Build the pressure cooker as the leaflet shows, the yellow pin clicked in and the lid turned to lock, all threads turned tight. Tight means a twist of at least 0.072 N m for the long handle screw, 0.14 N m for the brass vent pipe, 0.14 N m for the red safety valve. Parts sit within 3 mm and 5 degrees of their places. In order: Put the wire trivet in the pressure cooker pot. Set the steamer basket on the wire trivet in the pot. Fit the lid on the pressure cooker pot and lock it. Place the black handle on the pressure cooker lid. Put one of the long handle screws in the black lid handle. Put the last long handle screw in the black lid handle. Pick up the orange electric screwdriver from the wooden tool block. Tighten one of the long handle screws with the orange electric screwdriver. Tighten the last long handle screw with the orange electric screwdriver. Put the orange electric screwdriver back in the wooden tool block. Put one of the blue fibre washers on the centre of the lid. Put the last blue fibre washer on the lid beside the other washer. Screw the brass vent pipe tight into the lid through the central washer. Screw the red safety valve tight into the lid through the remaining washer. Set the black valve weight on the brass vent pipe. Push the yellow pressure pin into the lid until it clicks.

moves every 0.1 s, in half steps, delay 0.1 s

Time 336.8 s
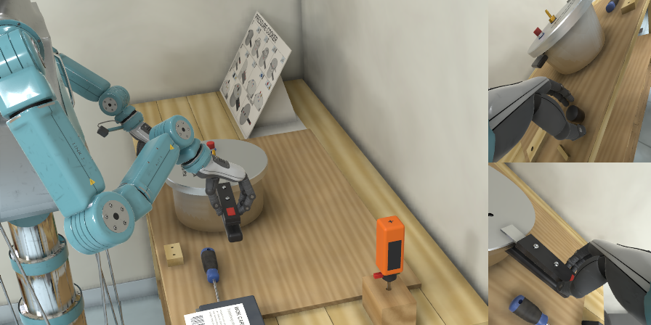C527 R476703596500600500599500517027t516525625i521566626m505566625e424662523 L424733699500600500405500531054t515487624i524419625m506419625e344642720

Lt500494500i500505500m500505500
hold
Li500505500m500505500
Lt500496500i500505500m500505500
Lt500496500i500504500m500505500
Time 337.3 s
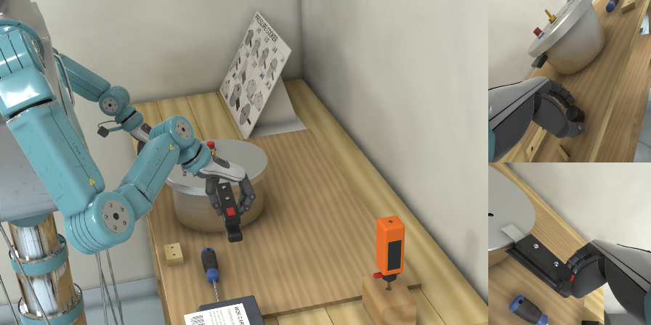C527 R476703596500600500599500517027t516525625i521566626m505566625e424662523 L424733699500600500405500531043t516482624i524424625m506424625e345643720

Li500504500m500505500
Lt500496500i500504500m500505500
Lt499496500i500504500m500505500
Li500504500m500505500
Lt500496500i500504500m500505500
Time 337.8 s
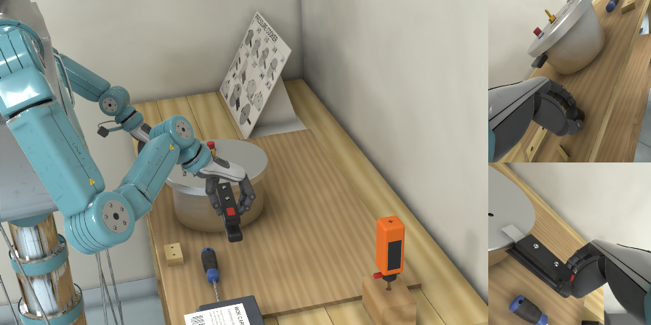C527 R476703595500600500599500517027t516525625i521566626m505566625e424662523 L424733699500600500405500531031t515477624i524430625m506432625e345643720

Lt500496500i500504500m500505500
Rt501520494 Lt500501500i500504500m500499500
Lt500501500i500504501m500499500
Li500504500
Lt500495499i499500499m500503499
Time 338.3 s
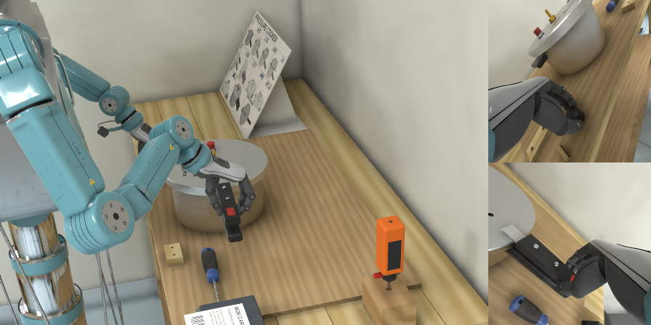C527 R476703595500600500599500517027t516525624i521566626m505566625e424662523 L424733699500600500405500531028t515477625i524435626m506433626e345643720

Lt501491499i499501499m500505499
Lm500504499
Lt501492499i500502500m500504499
L500494500t500492498i500504499m500505498
L500486500t500491498
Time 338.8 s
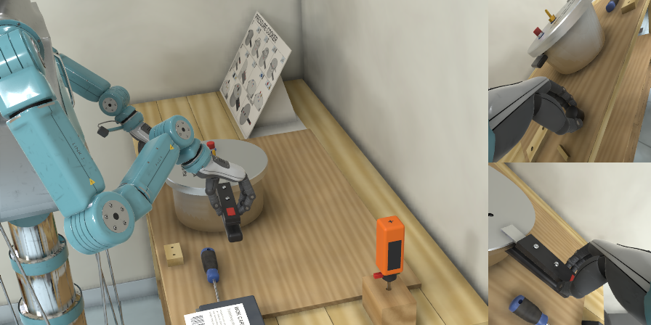C527 R476703595500600500599500517027t515525624i521566626m505566625e424662523 L424733699500600500405500531025t516474625i524435625m507434626e345643720

L500480500t500490498i499505499m500507498
L502474499
L505460496t500489498
L508440494t500488497i499505499
L517426483t500486496i499506498m499507497
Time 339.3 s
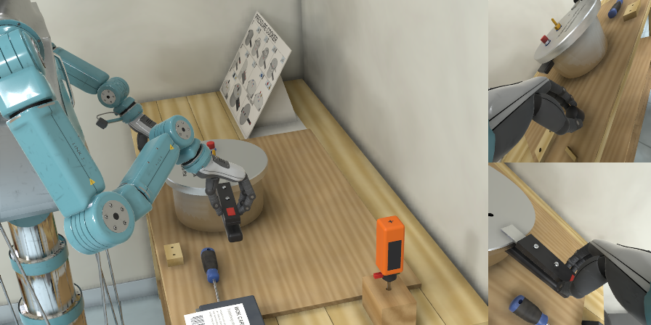C527 R476703596500600500599500517027t515525624i521566626m505566625e424662523 L424725699500600500405500530024t515474625i524436625m507435626e343640721

L530416468m499508497
L542412456
L545414451
L550418447
L554422443
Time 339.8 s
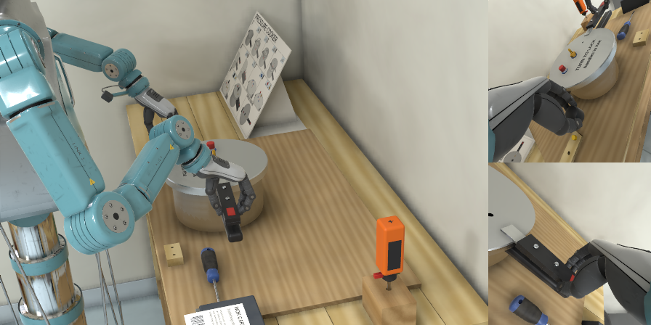C527 R476703596500600500599500517027t515525624i521566626m505566625e424662523 L433703689500600500405500530024t515474624i524436625m506435626e345637724

L559432436
L565444431
L569458426e589538464
L573474422
L572488424499500498500
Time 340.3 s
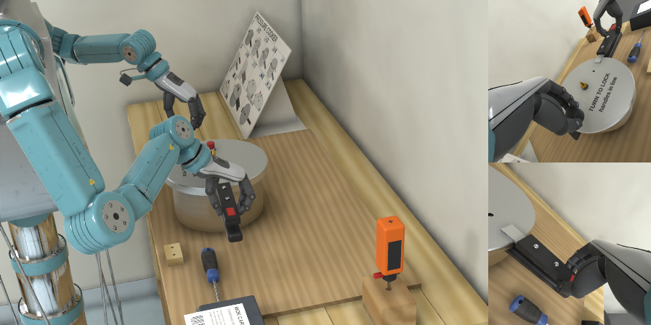C527 R476703596500600500599500517027t515525624i521566626m505566625e424663523 L450688671500600500405500530024t515474624i524436625m506435626e363646717

L567498427
L555504440
L540508457
L524506475
L510502490
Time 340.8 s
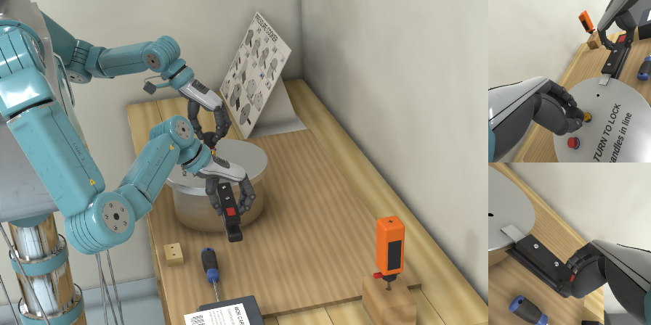C527 R476703595500600500599500517027t515525624i521566626m505566625e424663523 L465688655500600500405500530024t515474624i524436625m506435626e382653704

hold
hold
hold
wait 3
L500506500
L500510500
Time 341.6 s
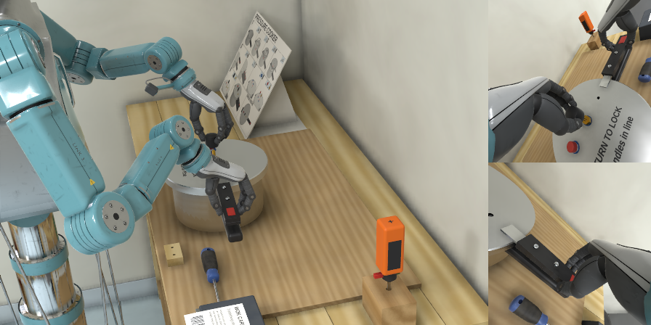C527 R476703595500600500599500517027t515525624i521566626m505566625e424663523 L466688655500600500405500530024t515474624i524436625m506435626e383653703

L502512499
L502510499
L500510500
L500510500
L500512500
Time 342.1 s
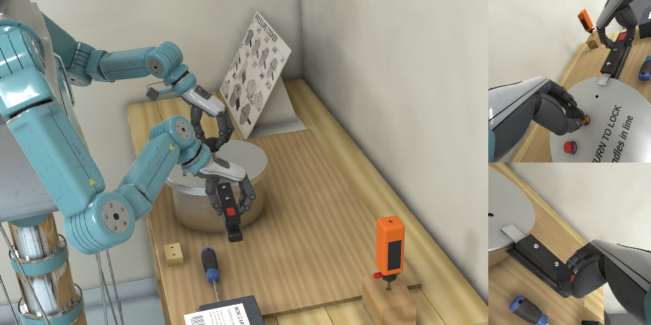C527 R476703595500600500599500517027t515525624i521566626m505566625e424663523 L466691655500600500405500530024t515474624i524436625m506435626e383654702

L499516498
L499518498
L500518500
L500512500
L500508500t499490498i500504499m500506498
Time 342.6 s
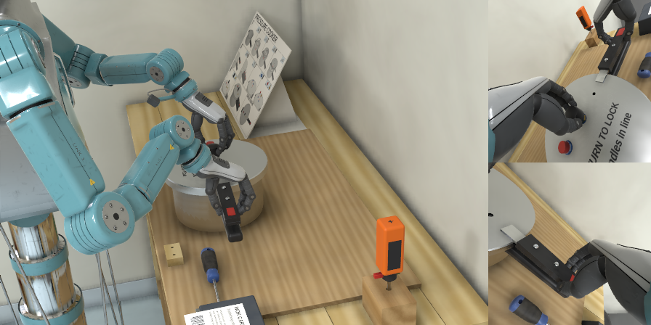C527 R476703596500600500599500517027t515525624i521566626m505566625e424663523 L466696655500600500405500531023t515474624i524436625m506435626e382655701

L500504500t500497499i500501499m500502499
L500502500t500501500i500499500m500499500
Lt500501500i500498500m500499500
Lt500501500i500498500m500498500
Lt500502500i500497500m500498500
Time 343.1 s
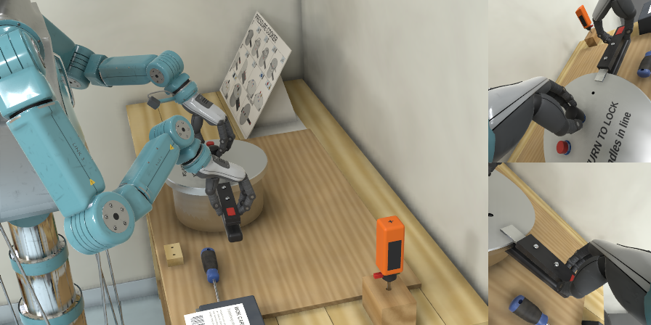C527 R476703595500600500599500517027t515525624i521566626m505566625e424663523 L466696655500600500405500531027t515476624i524435625m506433626e381655701

Lt500505500i500493500m500493500
Lt500508500i500491501m500491500
Lt500505500
Li500495500
hold
